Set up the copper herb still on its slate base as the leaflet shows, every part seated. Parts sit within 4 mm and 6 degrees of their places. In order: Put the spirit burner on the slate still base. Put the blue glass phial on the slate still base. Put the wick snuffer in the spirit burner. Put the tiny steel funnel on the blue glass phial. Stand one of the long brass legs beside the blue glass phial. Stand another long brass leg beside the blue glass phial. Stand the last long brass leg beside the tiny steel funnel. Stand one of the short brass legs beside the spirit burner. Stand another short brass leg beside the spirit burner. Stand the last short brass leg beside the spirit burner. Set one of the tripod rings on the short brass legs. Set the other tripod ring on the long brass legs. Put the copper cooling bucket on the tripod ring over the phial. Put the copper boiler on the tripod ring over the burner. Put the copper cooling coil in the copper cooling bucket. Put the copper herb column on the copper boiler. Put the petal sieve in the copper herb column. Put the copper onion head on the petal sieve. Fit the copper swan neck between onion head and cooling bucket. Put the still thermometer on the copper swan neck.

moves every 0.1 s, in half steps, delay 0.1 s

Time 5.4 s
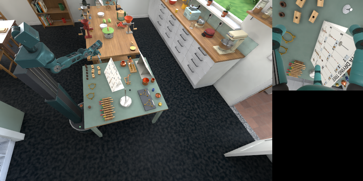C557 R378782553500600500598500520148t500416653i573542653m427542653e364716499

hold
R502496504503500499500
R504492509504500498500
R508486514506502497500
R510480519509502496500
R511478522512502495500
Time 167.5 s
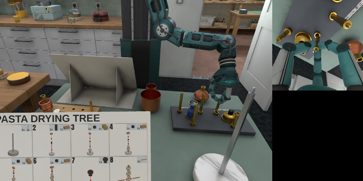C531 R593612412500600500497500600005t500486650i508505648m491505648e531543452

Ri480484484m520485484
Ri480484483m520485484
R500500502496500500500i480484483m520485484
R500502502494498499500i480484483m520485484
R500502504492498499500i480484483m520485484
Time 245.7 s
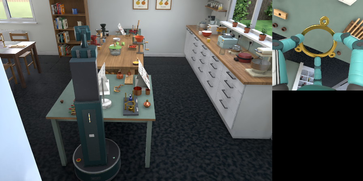C529 R335731804500600500494500400076t500456652i542524652m460523652e357719744

B494500507
B490500511
B486500514
B482500517
B479500519
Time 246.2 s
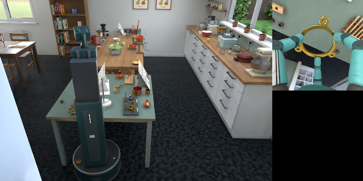C529 R329731797500600500499500400076t500456652i542524652m460523652e353719737

B476500523
R498498498 B472500528
R498498498 B469499532
B465499536
B462499539
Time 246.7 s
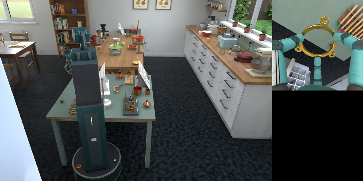C529 R316731775500600500510500400076t500456652i542524652m460523652e347719717

B459499542
B456499547
B453499551
R500496498 B450498556
R501496496 B447498560
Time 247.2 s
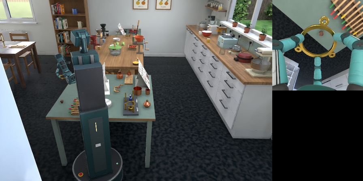C529 R301731734500600500528500404076t500456652i542524652m460523652e342719685

B445497564
B442497566
B440497570
R502498500 B437496572
B435496576
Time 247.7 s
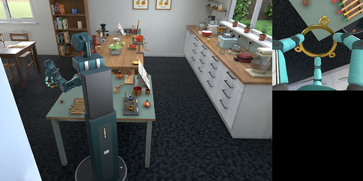C529 R293731687500600500548500412076t500456652i542524652m460523652e344719643

B432495578
R502496498 B431495579
B429495582
B427494582
B425494585
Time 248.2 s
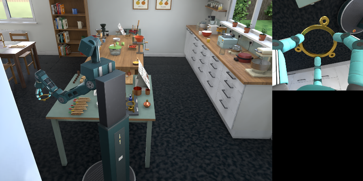C529 R298731623500600500571500429076t500456652i542524652m460523652e359719595

B424494587
B423493587
B422493589
R502498500 B421493589
B420493589
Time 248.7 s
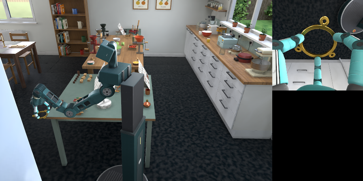C529 R328731550500600500591500458076t500456652i542524652m460523652e392719549

B420492591
B419492592
B419492591
B419492590
B419492589
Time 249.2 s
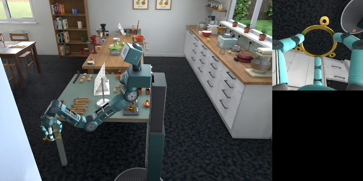C529 R373731499500600500599500487076t500456652i542524652m460523652e439719514

B419493588
B419493587
B421493588
B421493587
B422493585
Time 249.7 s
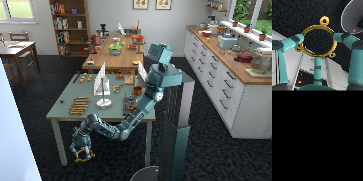C529 R438731461500600500598500520076t500456652i542524652m460523652e495719497

B422494584
B424494583
B425494581
B427494581
B428494578
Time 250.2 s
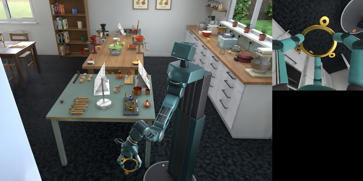C529 R508731447500600500587500549076t500456652i542524652m460523652e550719499

R497498503 B430495576
B432495573
B434495572
B436496570
B438496566
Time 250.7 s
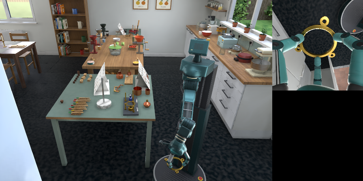C529 R577731455500600500568500574076t500456652i542524652m460523652e597719515

B441497564
B443497562
B446497558
B448497556
B451498553
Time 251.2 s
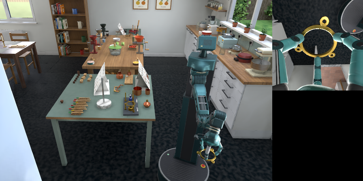C529 R621731472500600500551500586076t500456652i542524652m460523652e631719537

R496498499 B454498549
B457498547
B460498544
B463499539
B467499535
